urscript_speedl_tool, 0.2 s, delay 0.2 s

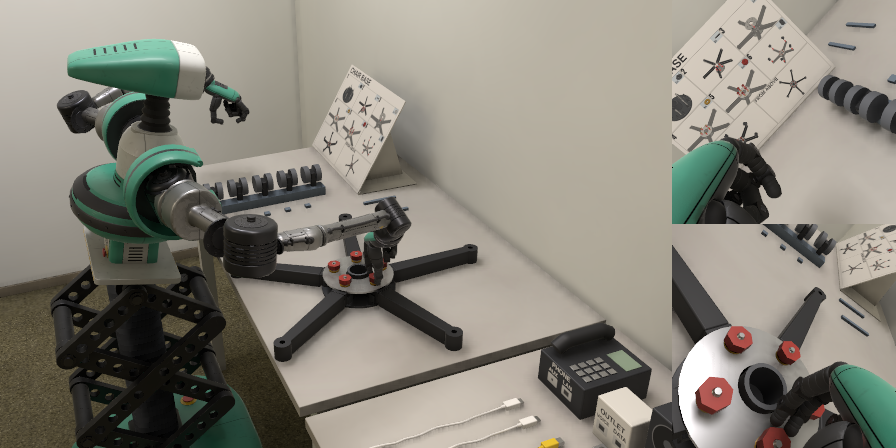R 63 890 1460, 1 100 0, -17 0 99, 29, tips 15 25 124, 23 69 125, 6 68 125, -10 40 66, -21 39 60. L -337 771 2139, 1 100 1, -99 1 -12, 21, tips 17 -22 107, 17 -72 108, 7 -44 75, -9 -40 66, -22 -39 60. Base. Camera 954, -1 46 89, 100 3 0

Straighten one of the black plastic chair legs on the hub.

speedl(in_tool([0.000, 0.000, 0.000, 0.00, 0.01, 0.67]), a=5) # right
rq_move(233) # right
set_thumb([0.001, 0.041, -0.010]) # right
set_index([-0.001, -0.020, -0.006]) # right
set_middle([0.000, -0.007, -0.009]) # right
set_ring([0.000, 0.000, 0.000]) # right
set_little([0.000, 0.000, 0.000]) # right
speedl(in_tool([0.000, 0.000, 0.000, 0.00, 0.00, 0.00]), a=5) # left
rq_move(199) # left
set_thumb([0.000, 0.000, 0.000]) # left
set_index([0.000, 0.000, 0.000]) # left
set_middle([0.000, 0.000, 0.000]) # left
set_ring([0.000, 0.000, 0.000]) # left
set_little([0.000, 0.000, 0.000]) # left
set_base([0.000, 0.000, 0.00])
